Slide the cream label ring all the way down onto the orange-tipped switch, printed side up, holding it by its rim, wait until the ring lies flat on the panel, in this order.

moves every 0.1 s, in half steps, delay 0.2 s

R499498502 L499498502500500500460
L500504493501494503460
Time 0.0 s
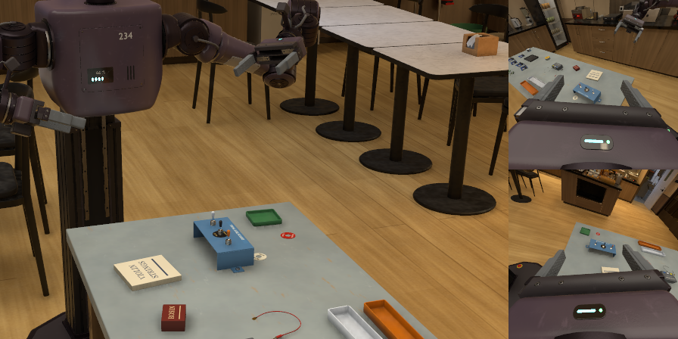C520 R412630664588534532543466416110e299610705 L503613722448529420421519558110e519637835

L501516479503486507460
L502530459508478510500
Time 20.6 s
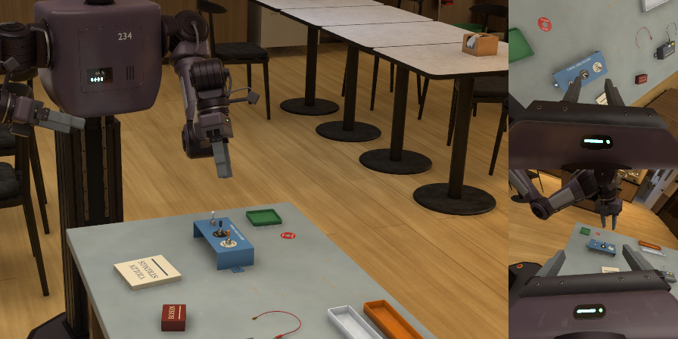C520 R412630664588534532543466416110e299610705 L488658668519590462486464408044e470665759

done
